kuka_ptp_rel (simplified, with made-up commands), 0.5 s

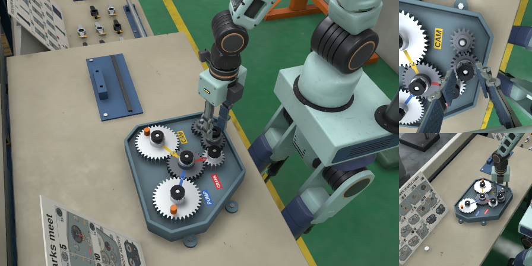R joints -12 9 -19 146 6 26 -127, 298 -32 101, 0 -1 -100, -91 -42 0, 40. Torso joints 405. Base. Camera 605 551 828, -27 -60 -75, -94 34 7

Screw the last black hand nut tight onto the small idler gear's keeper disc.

GRIP(18.2)
